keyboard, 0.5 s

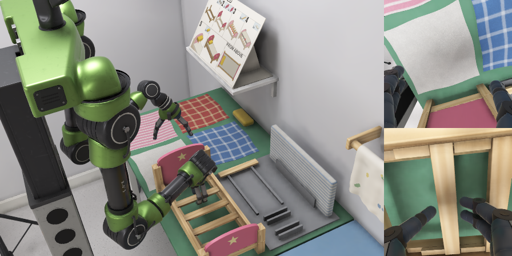R -78 1229 1173, 0 100 0, 41 0 -91, 36, tips 0 -27 145, 12 26 147, -12 26 146. L -171 1133 1440, 0 100 0, 100 0 -1, 126, tips 0 75 145, 12 -74 147, -12 -74 147. Base. Camera 1292, -5 61 79, 100 8 0

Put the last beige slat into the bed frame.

R> d33 r32 w41
